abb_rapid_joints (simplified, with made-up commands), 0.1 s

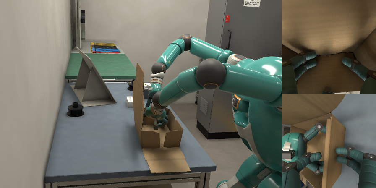R joints 124 79 -106 113 -61 31 -55, 521 -108 63, 18 60 -78, 18 -80 -58, 32, tips 0 -26 130, 12 23 131, -12 24 132. L joints 131 42 -117 95 -26 15 25, 523 -101 24, 5 -70 -72, 99 -3 11, 62, tips 0 41 136, 12 -38 138, -12 -39 138. Torso joints 371. Base. Camera 696 1137 566, -9 -95 -31, -100 8 5
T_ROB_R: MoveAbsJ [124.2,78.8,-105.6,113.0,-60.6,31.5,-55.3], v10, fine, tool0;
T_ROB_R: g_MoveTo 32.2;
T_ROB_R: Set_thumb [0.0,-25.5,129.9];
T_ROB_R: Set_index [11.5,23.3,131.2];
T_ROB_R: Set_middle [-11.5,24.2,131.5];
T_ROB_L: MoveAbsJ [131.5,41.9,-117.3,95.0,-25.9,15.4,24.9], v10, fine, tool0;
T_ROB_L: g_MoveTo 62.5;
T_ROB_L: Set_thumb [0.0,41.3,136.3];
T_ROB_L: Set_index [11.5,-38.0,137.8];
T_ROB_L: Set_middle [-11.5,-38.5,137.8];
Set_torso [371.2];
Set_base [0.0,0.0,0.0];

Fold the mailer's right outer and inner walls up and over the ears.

T_ROB_R: MoveAbsJ [123.8,78.9,-105.1,113.2,-59.9,31.5,-55.7], v40, fine, tool0;
T_ROB_R: g_MoveTo 16.3;
T_ROB_R: Set_thumb [0.0,-25.6,130.1];
T_ROB_R: Set_index [11.5,18.9,131.0];
T_ROB_R: Set_middle [-11.5,14.7,129.4];
T_ROB_L: MoveAbsJ [130.8,40.5,-117.4,93.9,-26.1,15.2,24.8], v60, fine, tool0;
T_ROB_L: g_MoveTo 67.0;
T_ROB_L: Set_thumb [0.0,43.8,138.3];
T_ROB_L: Set_index [11.5,-37.9,138.3];
T_ROB_L: Set_middle [-11.5,-39.8,139.2];
Set_base [-0.1,0.0,0.0];
